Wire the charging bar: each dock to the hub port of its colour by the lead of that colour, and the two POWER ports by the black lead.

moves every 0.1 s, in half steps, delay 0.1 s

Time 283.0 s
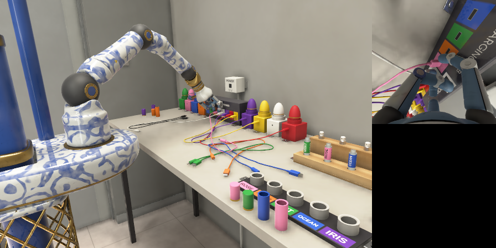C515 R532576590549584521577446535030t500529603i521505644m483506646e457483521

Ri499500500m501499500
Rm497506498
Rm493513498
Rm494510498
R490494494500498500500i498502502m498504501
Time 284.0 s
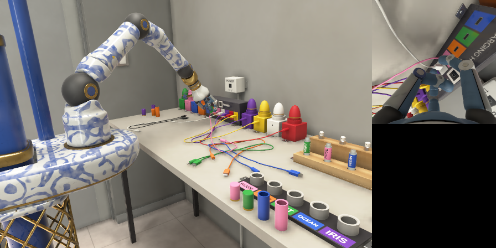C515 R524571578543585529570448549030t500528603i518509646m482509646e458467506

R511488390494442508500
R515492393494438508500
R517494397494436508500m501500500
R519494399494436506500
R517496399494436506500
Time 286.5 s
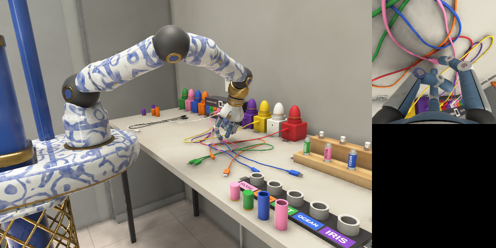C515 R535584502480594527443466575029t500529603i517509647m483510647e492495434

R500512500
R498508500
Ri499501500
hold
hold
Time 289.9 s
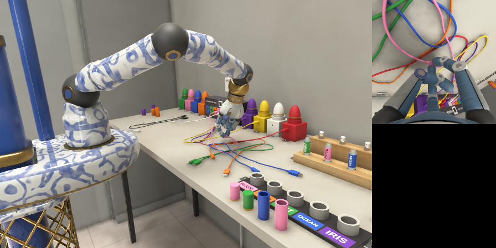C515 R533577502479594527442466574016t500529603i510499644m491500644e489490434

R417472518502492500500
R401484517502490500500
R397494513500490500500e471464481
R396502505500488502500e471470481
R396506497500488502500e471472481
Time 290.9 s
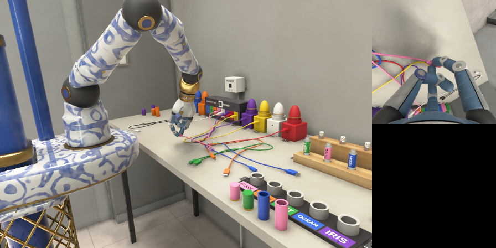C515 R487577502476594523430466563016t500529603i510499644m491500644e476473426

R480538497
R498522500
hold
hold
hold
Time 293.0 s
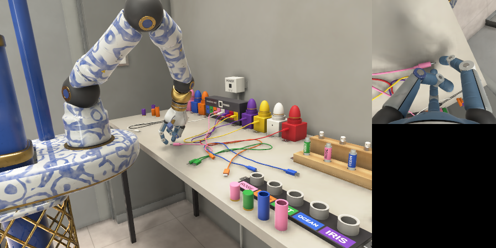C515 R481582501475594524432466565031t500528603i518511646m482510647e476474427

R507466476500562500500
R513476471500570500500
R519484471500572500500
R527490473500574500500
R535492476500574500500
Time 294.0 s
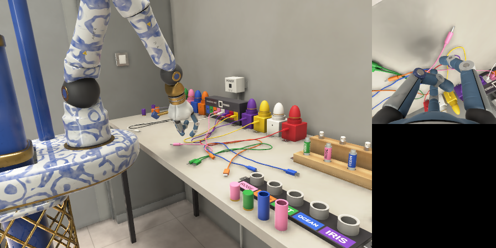C515 R496574489514594531540466585031t500529603i518511646m482510647e452451435

R527496487498572498500
R521496489498572498500
R514494491498572498500
R510494492500566500500
R508494492500564500500e472494575
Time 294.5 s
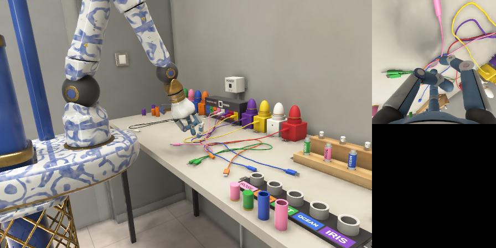C515 R502573486530594516584466543031t500528603i518511646m482510647e447445457

R504494492498564500500e475498571
R502494490498566500500
R501496486498568498500
R495498480498572500500
R491496478498574500500
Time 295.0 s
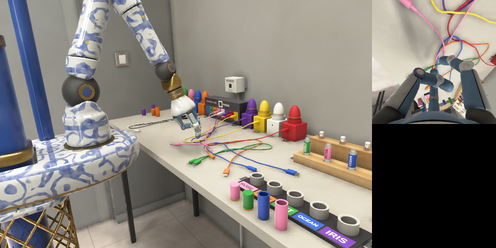C515 R503573483534594496593466487031t500529603i518511646m482510647e441444475

R485496473498572500500
R483498469498572500500
R484500467498572500500
R492500468500572500500e509510520
R499498470500574500500e519512519
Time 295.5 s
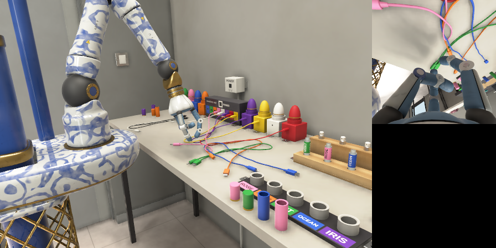C515 R499572474522594474560466428031t500529603i518511646m482510647e438447486

R509498470500574500500e529518523
R517500475498572500500e535522528
R521500475500572500500e541526524
R523500473500572500500
R526502469500572500500
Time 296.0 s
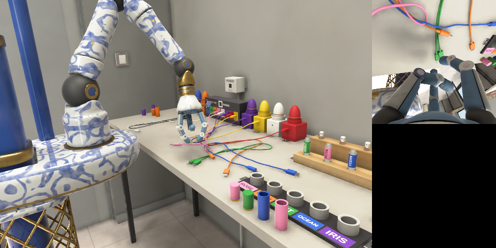C515 R502572467503594466508466406031t500529603i518511646m482510647e445451491

R528504467500572500500
R528508467500572500500
R524516469500570500500
R517524477500556498500
R509528486500534498500
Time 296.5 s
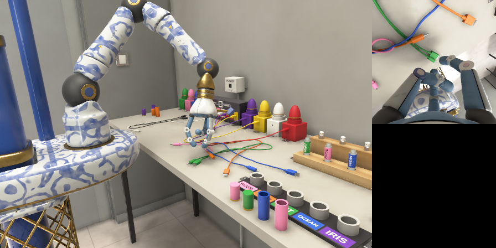C515 R508575459480594472447466423031t500528603i518511646m482510647e462462495

R502524496500516500500
R500512500500506500500
hold
hold
hold
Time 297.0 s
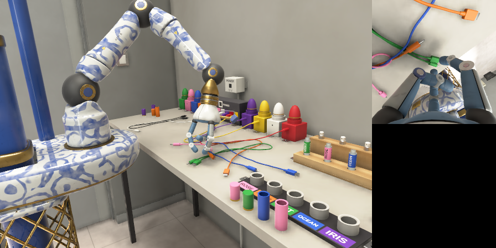C515 R508578459478594473441466427031t500529603i518511646m482510647e465465495

R503508488
R503518478500498500500
R503526480
R502526490500498498500
R500518496
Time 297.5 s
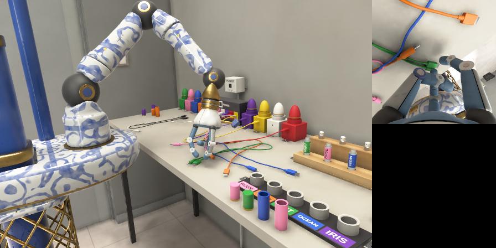C515 R509583455479594473441466426031t500529603i518511646m482510647e468467495

R500510498
hold
hold
R500502500
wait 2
R506502496500496500500m499500501
R510500490500492500500
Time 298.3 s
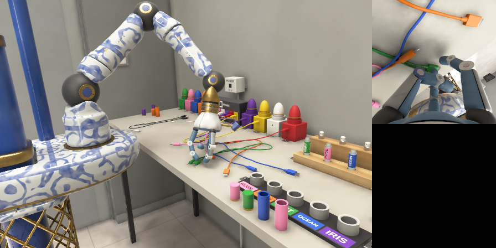C515 R509584455479594473442466426031t500529603i518511646m482511646e469468495

R517500487500484500500m499499501
R521502483500480500500
R519502485500484500500m501498500
R515500489500488500500m501500499
R508498494
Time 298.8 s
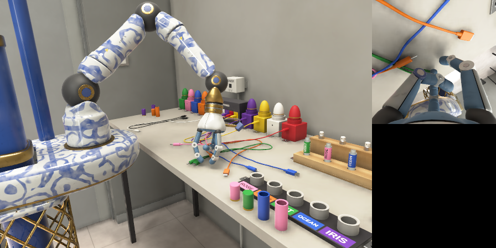C515 R513585452482594471452466419031t500529603i518511646m481510647e471469493

hold
hold
hold
R490490498500504500500
R478482495500508500500
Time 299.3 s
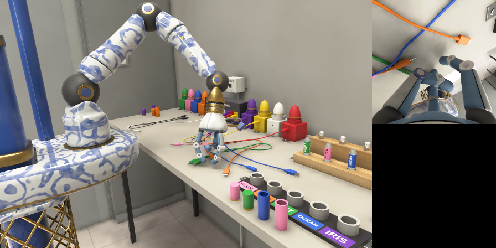C515 R513584451483594471453466419031t500528603i518511646m482510646e470468492

R464486492500512500500
R454494490500516500500
R451502488500516500500
R453508488500514500500
R468518492
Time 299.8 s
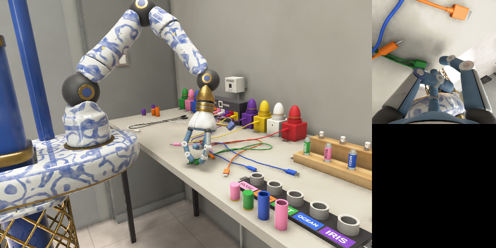C515 R502583448480594473443466425031t500529603i518511646m482510646e466464491

R490526498
R500522500
R500510500500502500500
hold
R500500498
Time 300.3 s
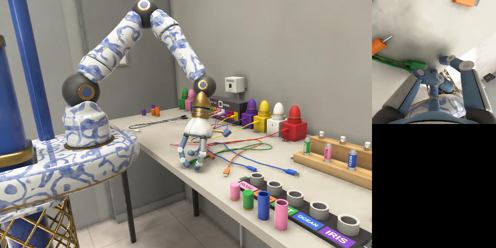C515 R500587448479594474441466426031t500529603i518511646m482510646e468466492

hold
R500500500
hold
R500500502m500500501
R500498506
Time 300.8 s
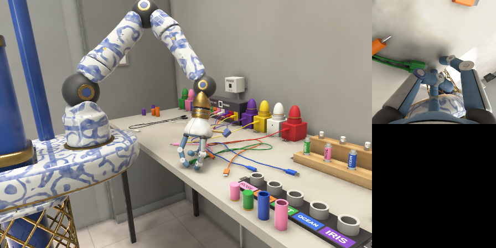C515 R501587448479594474441466426031t500529603i518511646m482511646e468466492

R501498512m500500501
R501498518
R501500518
R499500518
R499500516m500500499
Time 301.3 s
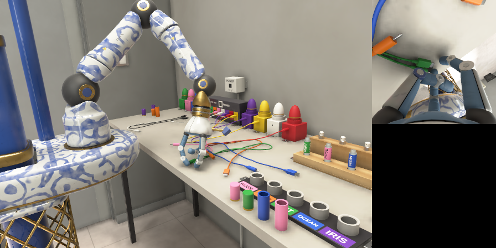C515 R501587452479594473441466426031t500528603i518511646m482511647e467466494

R501500514
R505500512
R507500512
R509500512
R509500512
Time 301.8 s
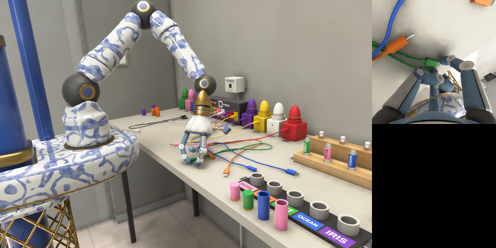C515 R502587456479594473441466426031t500529603i518511646m482511646e467467496

R511500513
R514498511
R514498511
R512500511
R508500506
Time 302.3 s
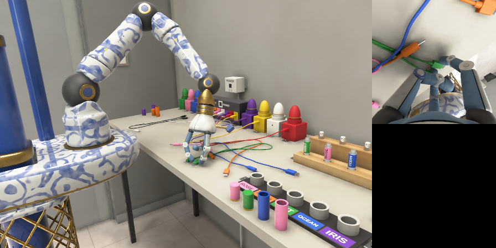C515 R505587459479594473441466426031t500529603i518511646m482511646e467468497

R502500502
hold
hold
hold
hold
hold
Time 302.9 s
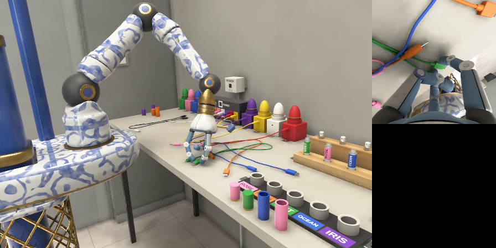C515 R505587459479594473441466426031t500529603i518511646m482511646e467468497

R500498500500502500500
hold
hold
hold
Ri495497500m505497500
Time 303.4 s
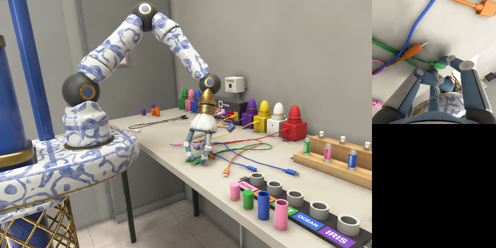C515 R505586459479594474441466427031t500528603i518511646m482511646e467468497

hold
hold
Ri498499500
Ri497498501m503498500
Ri495498500m504497499
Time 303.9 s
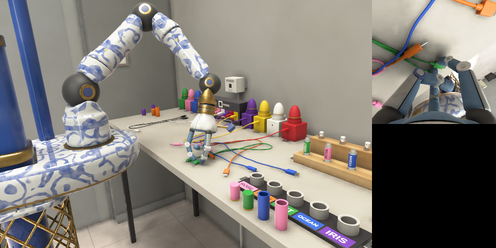C515 R505586459479594474441466427026t500529603i515508647m485509647e467468497

Ri494497500m505496499
Ri493497498m506496498
R500502500i493498497m507497497
Ri493499494m507497495
hold
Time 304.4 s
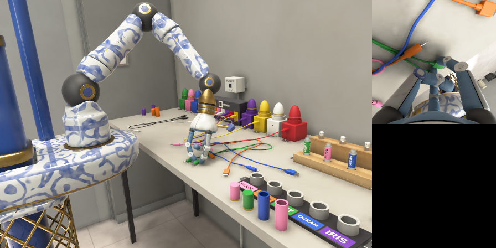C515 R505586459479594474441466427024t500529603i514507648m486507648e467468497

hold
Ri492496499m507498500
Ri478488485m520491488
Ri477489484
Ri478492484
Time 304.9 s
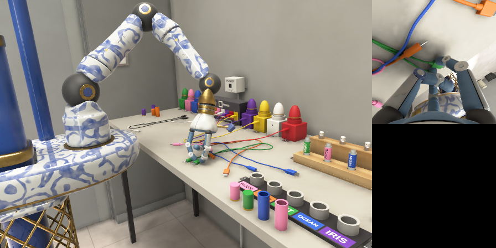C515 R505586459479594474441466427020t500528603i512500644m486502645e467468497

Ri479499488m519497489
Ri480501490
hold
hold
hold
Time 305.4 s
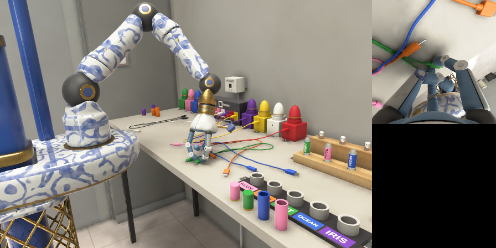C515 R506587459479594474441466427020t500528603i512499643m486501645e467468497

R500484500
R500470500
R500470500
R500478500
R500488500
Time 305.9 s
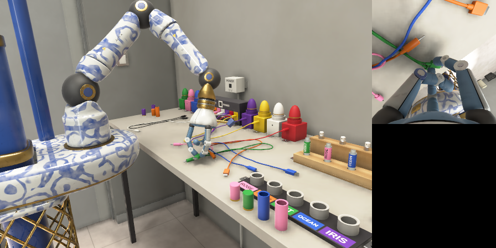C515 R506581459479594474441466427020t500529603i512500643m486501645e464465496

hold
hold
hold
R502476502
R506450504500498500500
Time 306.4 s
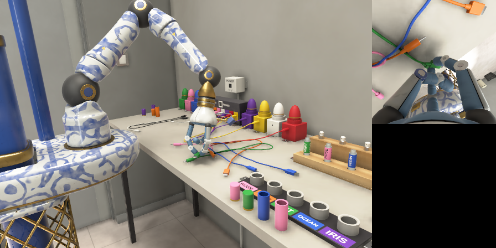C515 R506579459479594473441466427020t500528603i512500643m486501645e463464496

R509428512500482500500e459462482
R513416521500464502500
R517418531500452502500
R520426539500444500500
R524436545500440500500
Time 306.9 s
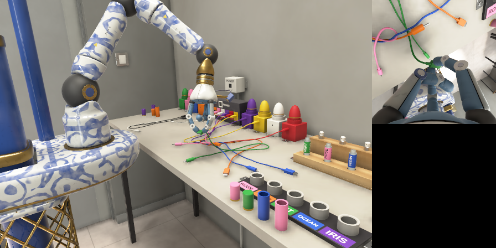C515 R509561464487594469463466414020t500529603i512500643m486501645e453455492

R522442543498440502500
R522448543498440502500
R522450543500440500500
R522452543500438500500
R522454543500438500500
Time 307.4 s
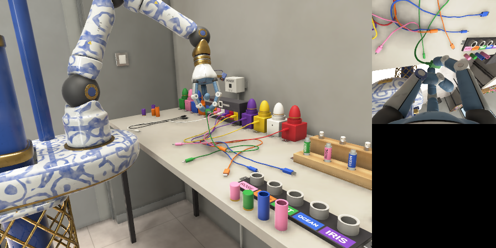C515 R516544476508594467520466408020t500528603i512500643m486501645e441447486

R524456545500440500500
R524458547500440500500
R524460549500438500500
R524460551500440500500
R522460551500440500500
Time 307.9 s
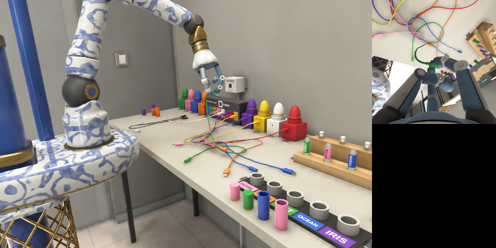C515 R523533490524594476566466433020t500529603i512500643m486501645e437445480

R520462551500440500500
R515464553500440500500
R511464555500440500500
R505462556500438500500
R503460556502438500500
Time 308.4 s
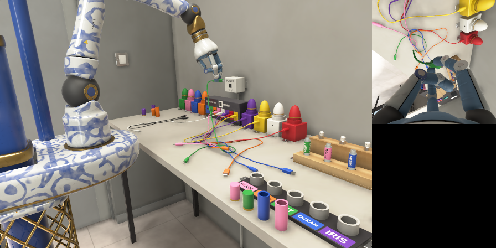C515 R527523505533594492591466479020t500528603i512500643m486501645e435443477

R501460558502442500500
R503460558500448500500
R504468550500460500500
R504480534500476500500
R503490516502488500500
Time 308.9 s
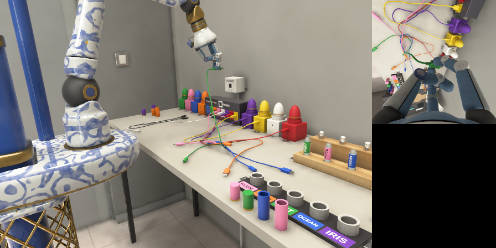C515 R528515518534594505593466515020t500529603i512500643m486501645e435443477

R502496506
hold
hold
hold
hold
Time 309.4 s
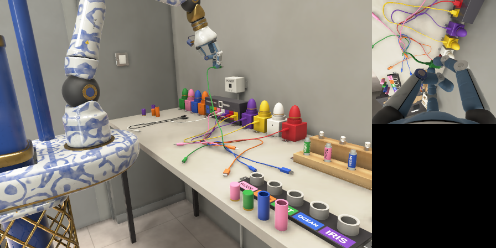C515 R528514519534594507592466518020t500528603i512500643m486501645e436444477

hold
hold
hold
hold
B500504500
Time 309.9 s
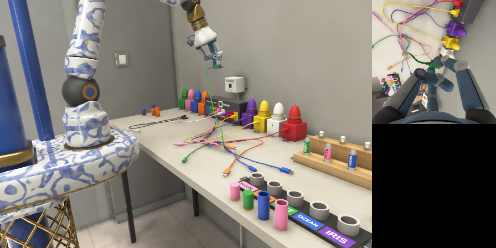C515 R528514519534594507592466518020t500529603i512500643m486501645e436444477

B501514500
B503527500
B504538501
B505544501
B505545501
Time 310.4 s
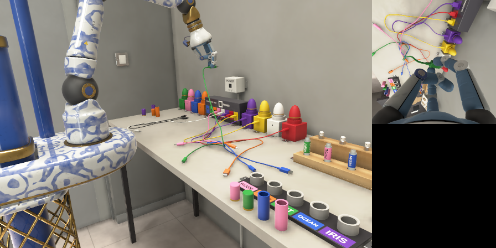C515 R523514531533594507592466518020t500528603i512500643m486501645e432444486

B504543501
B503535501
B503526500
B502513500
R502500496500500500500
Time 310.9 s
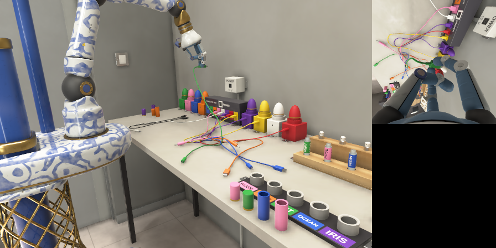C515 R514514548534594507592466519020t500529603i512500643m486501645e423444506

hold
hold
hold
hold
hold
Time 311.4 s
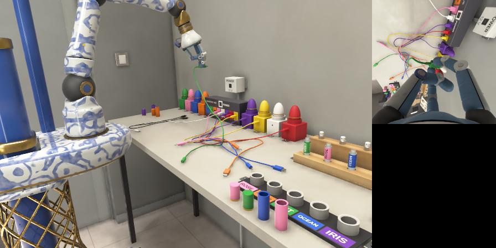C515 R515514548534594507592466519020t500528603i512500643m486501645e423444505

R496478500
R492466504500498500500
R493494530500496500500
R497540556498494498500
R497572568498494498500
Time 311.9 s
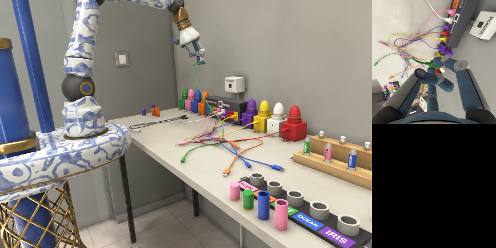C515 R513512551534594508592465520020t500529603i512500643m486501645e422443505

R489580562500492498500
R487582555500492498500
R491584556498490496500
R495586558498490496500
R497584556500490496500
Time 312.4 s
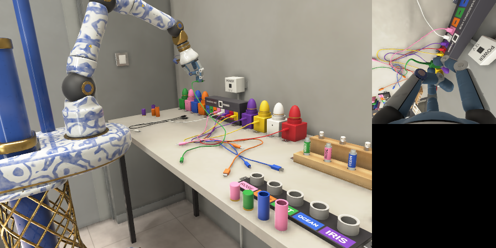C515 R511536569535593508589464529020t500528603i512500643m486501645e428449519

R497584558500490496500
R497584558500490498500
R499584558500490498500
R501582558500490496500
R503580560500490496500
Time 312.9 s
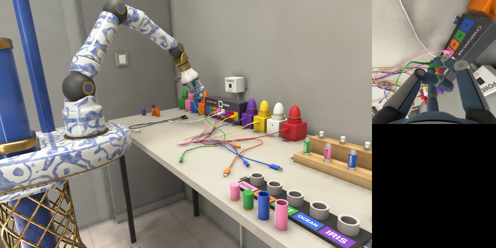C515 R511559585537592511585462537020t500529603i512500643m486501645e434460533

R507580560500490496500
R517576561500492498500
R527564557500494498500
R532538542
R531516526502498498500
